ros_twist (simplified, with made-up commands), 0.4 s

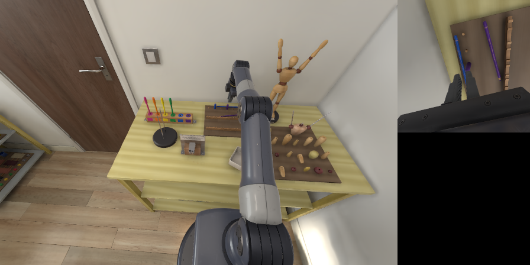R 781 20 90, 20 7 -98, -97 -11 -21, 12. Base. Head 4 50. Camera 19 159 662, 64 4 -77, 7 -100 0

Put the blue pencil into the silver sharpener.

twist: {linear: {x: 0.031, y: -0.035, z: -0.092}, angular: {x: 0.01, y: 0.02, z: -0.16}}
gripper: {position: 0.012}
cmd_vel: {linear: {x: 0.000, y: 0.000}, angular: {z: 0.000}}
head: {pan: 0.00, tilt: 0.00}
